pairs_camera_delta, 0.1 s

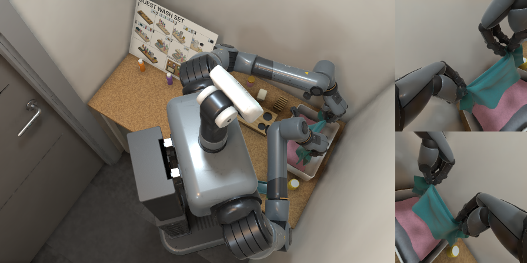R 433 59 1246, 5 37 93, 99 12 -10, 0, tips 10 39 122, 24 52 124, 6 59 126, -13 49 121. L 513 -57 1293, 2 39 92, -75 -60 27, 0, tips 22 -44 122, 25 -59 126, 6 -52 123, -13 -49 121. Base. Camera 1408, 0 -36 -93

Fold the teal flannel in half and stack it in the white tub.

R: position x=+11 y=+3 z=+5 rotation rx=-0.7 ry=+5.2 rz=-1.1 thumb thumb_x=+12 thumb_y=+32 thumb_z=-16 index index_x=-2 index_y=-16 index_z=-8 middle middle_x=+0 middle_y=-15 middle_z=-7 ring ring_x=+0 ring_y=-1 ring_z=+0 | L: position x=+10 y=+3 z=+6 rotation rx=-3.3 ry=+4.0 rz=-1.8 thumb thumb_x=+0 thumb_y=-27 thumb_z=-15 index index_x=-2 index_y=+24 index_z=-11 middle middle_x=+0 middle_y=+7 middle_z=-4 ring ring_x=+0 ring_y=+0 ring_z=+0 | base forward=+0 left=+0 turn_left=+0.0
